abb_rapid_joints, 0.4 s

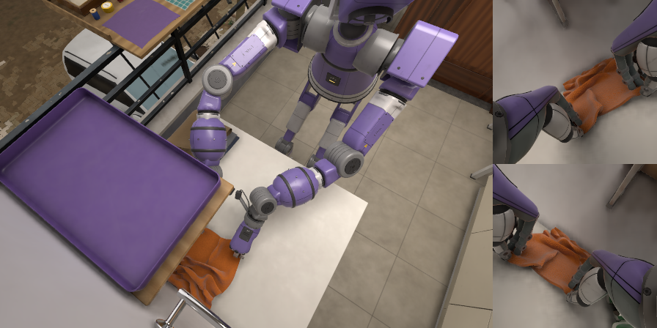R joints 104 21 -112 53 48 -23 65, 725 -123 819, 20 8 -98, 97 12 20, 6, tips 15 34 126, 21 56 126, 4 54 127, -13 50 122. L joints 75 -1 -43 51 -3 -54 50, 709 19 818, 21 -1 -98, -97 -10 -21, 2, tips 15 -35 125, 22 -53 126, 4 -51 126, -12 -51 122. Torso joints 429. Base. Camera 761 106 1739, -33 -23 -92, -55 83 -1
T_ROB_R: MoveAbsJ [103.7,21.2,-111.6,53.2,48.5,-22.7,64.6], vmax, fine, tool0;
T_ROB_R: g_MoveTo 6.2;
T_ROB_R: Set_thumb [15.5,33.8,125.5];
T_ROB_R: Set_index [21.0,56.1,126.2];
T_ROB_R: Set_middle [4.0,53.9,126.7];
T_ROB_R: Set_ring [-12.8,50.4,122.1];
T_ROB_L: MoveAbsJ [75.5,-0.8,-43.3,50.7,-2.9,-53.7,50.4], vmax, fine, tool0;
T_ROB_L: g_MoveTo 1.6;
T_ROB_L: Set_thumb [15.2,-35.3,125.2];
T_ROB_L: Set_index [21.5,-52.5,126.0];
T_ROB_L: Set_middle [4.1,-51.3,125.8];
T_ROB_L: Set_ring [-12.3,-51.1,122.1];
Set_torso [429.1];
Set_base [0.0,0.0,0.0];

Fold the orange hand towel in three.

T_ROB_R: MoveAbsJ [103.2,20.6,-111.7,51.9,48.7,-21.9,64.2], vmax, fine, tool0;
T_ROB_R: g_MoveTo 0.0;
T_ROB_R: Set_thumb [15.6,44.1,123.9];
T_ROB_R: Set_index [21.2,49.5,125.1];
T_ROB_R: Set_middle [3.8,48.0,125.0];
T_ROB_R: Set_ring [-12.8,48.1,122.0];
T_ROB_L: MoveAbsJ [75.8,-1.1,-43.3,49.3,-2.9,-53.0,50.4], vmax, fine, tool0;
T_ROB_L: g_MoveTo 0.0;
T_ROB_L: Set_thumb [16.5,-54.5,117.9];
T_ROB_L: Set_index [20.3,-41.0,121.7];
T_ROB_L: Set_middle [4.0,-46.4,123.0];
T_ROB_L: Set_ring [-12.3,-46.9,122.0];
Set_base [0.0,0.1,0.0];
